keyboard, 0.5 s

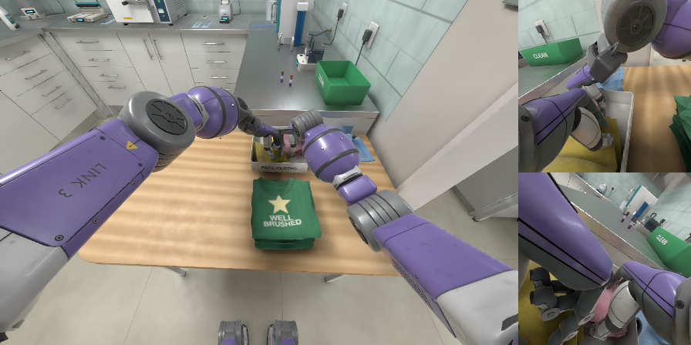R 133 485 523, 1 100 6, 11 -6 99, 48, tips 15 4 125, 14 90 125, 6 44 73, -10 41 65. L 65 461 446, 23 93 -30, -83 2 -56, 5, tips 15 -33 124, 16 -61 125, 6 -44 75, -10 -40 66. Base. Head 0 52. Camera 1311, 0 78 62, 100 0 0

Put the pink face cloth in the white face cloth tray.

R> x1 index 1 1 0 L> f6
